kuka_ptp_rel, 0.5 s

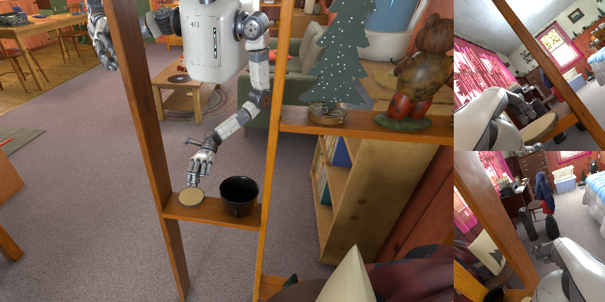R joints 61 60 -36 123 -92 59 -106, 423 -65 1081, -7 82 -58, 100 6 -3, 96, tips 15 -12 123, 21 106 124, 4 106 125, -13 107 122, -28 104 102. L joints -6 10 -37 77 -100 -50 119, 448 114 665, 73 14 -67, -65 -15 -75, 36, tips 15 -22 124, 24 -73 125, 6 -72 125, -10 -40 66, -21 -39 59. Torso joints 507. Camera 993 485 1270, -74 -33 -58, -40 92 -1

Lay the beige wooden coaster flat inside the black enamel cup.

R: PTP_REL {A1 0.01, A2 -0.04, A3 -0.02, A4 -0.05, A5 -0.01, A6 0.01, A7 -0.02}
L: PTP_REL {A1 2.83, A2 -1.61, A3 -2.10, A4 -8.10, A5 -4.14, A6 -4.43, A7 6.57}
